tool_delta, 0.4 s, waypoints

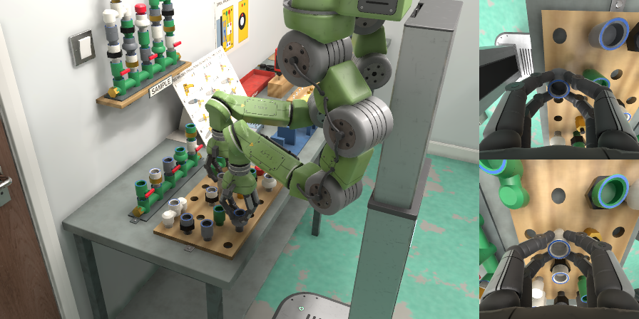R -56 846 1260, 0 100 0, 90 0 -43, 12, tips 19 -14 146, 18 14 146, -18 15 146, -18 -16 146. L -1 844 1067, 0 100 0, -90 0 44, 13, tips 19 14 146, 18 -15 146, -18 -15 146, -18 15 147. Base. Camera 904, 0 53 85, 100 0 0

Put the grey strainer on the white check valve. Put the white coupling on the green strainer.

R505464450500500500488t500507498i500490496m500489496r500509497 L495514440500500500488t500491497i500512496m500513495r500487495 B500500500
